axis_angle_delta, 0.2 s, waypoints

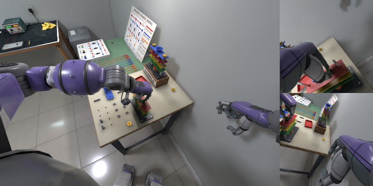R 327 -247 203, -7 16 -98, 91 42 0, 30, tips 16 16 107, 16 78 108, 6 44 74, -10 40 66. L 372 78 144, 1 -1 -100, -66 75 -1, 4, tips 16 -33 124, 16 -58 126, 7 -45 62, -11 -43 56. Base. Camera 93 20 605, 56 16 -82, 27 -96 0

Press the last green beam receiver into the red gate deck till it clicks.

right position: 0.0 0.0 0.0; gripper: 3.0; thumb: -0.1 0.0 0.0; index: 0.0 0.0 0.0; middle: 0.0 0.0 0.0; ring: 0.0 0.0 0.0
left position: 0.0 0.0 0.0; rotation: -0.68 -0.22 -0.70 0.3; gripper: 0.5; thumb: 0.0 0.1 0.0; index: 0.0 -0.2 0.0; middle: 0.0 0.0 0.0; ring: 0.0 0.0 0.0
base: 0.0 0.0 0.0
